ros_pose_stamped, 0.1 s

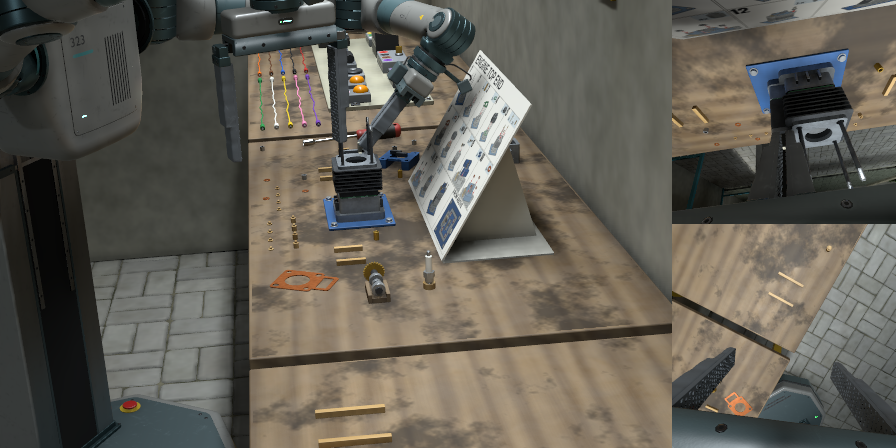R 732 -405 348, 0 1 -100, -64 -77 0, 128. L 520 270 129, -55 -32 -77, 50 -87 0, 6. Base. Camera 1372 -1529 734, -43 83 -36, 90 44 -6
right_pose: {position: {x: 0.7316, y: -0.4046, z: 0.3483}, orientation: {x: -0.940, y: 0.342, z: 0.001, w: 0.002}}
right_gripper: {position: 0.1280}
left_pose: {position: {x: 0.5196, y: 0.2697, z: 0.1291}, orientation: {x: 0.908, y: 0.243, z: -0.328, w: 0.090}}
left_gripper: {position: 0.0058}
base: {forward: 0.0000, left: 0.0000, turn_left: 0.000}

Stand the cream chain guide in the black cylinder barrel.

right_pose: {position: {x: 0.7318, y: -0.4044, z: 0.3483}, orientation: {x: -0.940, y: 0.342, z: 0.002, w: 0.003}}
left_pose: {position: {x: 0.5194, y: 0.2692, z: 0.1282}, orientation: {x: 0.908, y: 0.244, z: -0.328, w: 0.090}}
left_gripper: {position: 0.0208}
base: {forward: 0.0002, left: 0.0000, turn_left: 0.000}
